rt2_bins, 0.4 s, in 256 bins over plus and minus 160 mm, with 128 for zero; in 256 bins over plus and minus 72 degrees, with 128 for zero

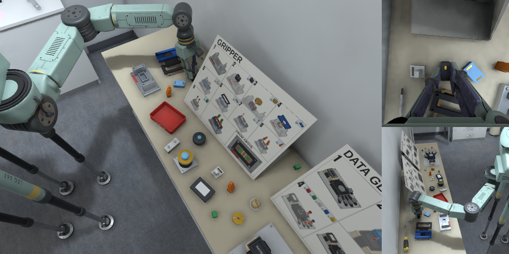R 760 220 39, 9 -19 -98, -89 -45 0, 20. Base. Camera 593 -457 784, 12 48 -87, 97 -23 0

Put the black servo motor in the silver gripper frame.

0 127 128 137 128 128 128 236 128 128 128
